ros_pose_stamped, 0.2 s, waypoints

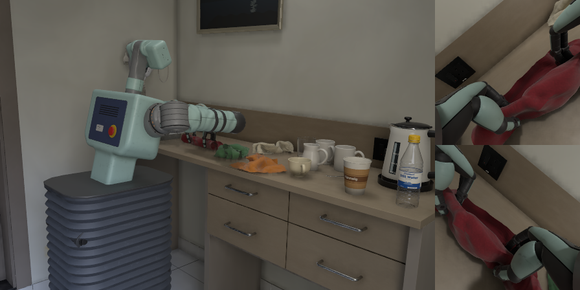R 567 80 854, 1 16 -99, 100 -1 1, 16, tips 13 18 105, 17 53 105, 4 41 105. L 579 215 855, 0 -16 -99, -100 1 0, 5, tips 13 -24 105, 18 -41 105, 3 -42 106. Base. Camera -797 -1386 1259, 68 70 -20, 72 -70 2
right_pose: {position: {x: 0.5669, y: 0.0796, z: 0.8538}, orientation: {x: -0.707, y: -0.703, z: -0.059, w: 0.053}}
right_gripper: {position: 0.0161}
right_thumb: {thumb_x: 0.0125, thumb_y: 0.0183, thumb_z: 0.1047}
right_index: {index_x: 0.0174, index_y: 0.0528, index_z: 0.1052}
right_middle: {middle_x: 0.0036, middle_y: 0.0414, middle_z: 0.1052}
left_pose: {position: {x: 0.5786, y: 0.2153, z: 0.8549}, orientation: {x: 0.702, y: -0.708, z: 0.054, w: 0.056}}
left_gripper: {position: 0.0049}
left_thumb: {thumb_x: 0.0125, thumb_y: -0.0240, thumb_z: 0.1050}
left_index: {index_x: 0.0175, index_y: -0.0408, index_z: 0.1050}
left_middle: {middle_x: 0.0033, middle_y: -0.0421, middle_z: 0.1055}
base: {forward: 0.0000, left: 0.0000, turn_left: 0.000}

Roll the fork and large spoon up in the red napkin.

right_pose: {position: {x: 0.5671, y: 0.0794, z: 0.8520}, orientation: {x: -0.707, y: -0.703, z: -0.058, w: 0.053}}
right_gripper: {position: 0.0086}
right_thumb: {thumb_x: 0.0135, thumb_y: 0.0263, thumb_z: 0.1037}
right_index: {index_x: 0.0174, index_y: 0.0498, index_z: 0.1042}
right_middle: {middle_x: 0.0036, middle_y: 0.0414, middle_z: 0.1042}
left_pose: {position: {x: 0.5790, y: 0.2158, z: 0.8528}, orientation: {x: 0.702, y: -0.708, z: 0.054, w: 0.055}}
left_gripper: {position: 0.0000}
left_thumb: {thumb_x: 0.0135, thumb_y: -0.0343, thumb_z: 0.1029}
left_index: {index_x: 0.0170, index_y: -0.0341, index_z: 0.1022}
left_middle: {middle_x: 0.0035, middle_y: -0.0401, middle_z: 0.1042}
base: {forward: -0.0001, left: 0.0000, turn_left: 0.000}
